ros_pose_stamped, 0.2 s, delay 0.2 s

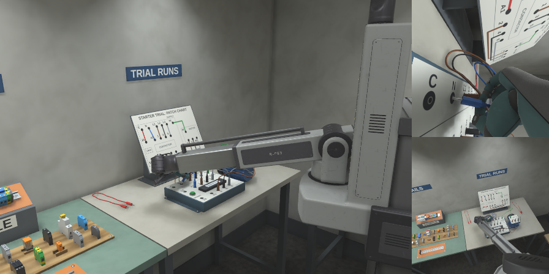R 690 -105 78, -56 -53 -63, 53 -82 22, 0, tips 17 40 104, 21 50 101, 7 33 70, -8 29 64, -17 31 57. Base. Camera -13 1204 667, 41 -87 -26, -91 -42 -1
pose: {position: {x: 0.6898, y: -0.1054, z: 0.0783}, orientation: {x: 0.878, y: 0.212, z: -0.372, w: 0.214}}
gripper: {position: 0.0000}
thumb: {thumb_x: 0.0170, thumb_y: 0.0403, thumb_z: 0.1036}
index: {index_x: 0.0208, index_y: 0.0497, index_z: 0.1011}
middle: {middle_x: 0.0073, middle_y: 0.0326, middle_z: 0.0701}
ring: {ring_x: -0.0077, ring_y: 0.0293, ring_z: 0.0638}
little: {little_x: -0.0173, little_y: 0.0307, little_z: 0.0569}
base: {forward: 0.0000, left: 0.0000, turn_left: 0.000}

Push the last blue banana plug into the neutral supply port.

pose: {position: {x: 0.6981, y: -0.0945, z: 0.0782}, orientation: {x: 0.888, y: 0.205, z: -0.351, w: 0.215}}
thumb: {thumb_x: 0.0185, thumb_y: 0.0471, thumb_z: 0.0997}
index: {index_x: 0.0218, index_y: 0.0448, index_z: 0.0982}
middle: {middle_x: 0.0072, middle_y: 0.0325, middle_z: 0.0699}
ring: {ring_x: -0.0080, ring_y: 0.0295, ring_z: 0.0628}
little: {little_x: -0.0164, little_y: 0.0310, little_z: 0.0576}
